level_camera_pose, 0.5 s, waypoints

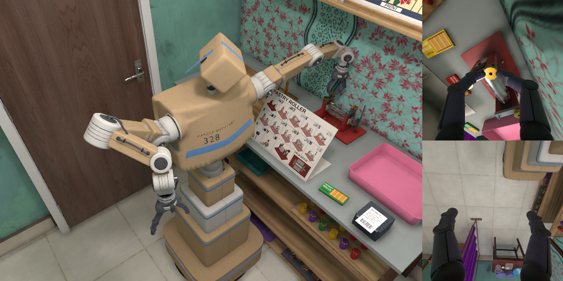R -167 1116 733, 0 100 0, 80 0 60, 126, tips 0 -74 146, 0 74 147. L 666 1180 1600, -5 100 -1, 99 5 14, 18, tips 0 14 144, 0 -20 146. Base. Camera 1345, -1 69 72, 100 2 0
R458779433500600500580500560126t500500500i500500500 L667795650495600499599505514018t500500500i500500500 B500500500

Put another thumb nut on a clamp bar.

L667795650495600500597505475003t500470482i500546470
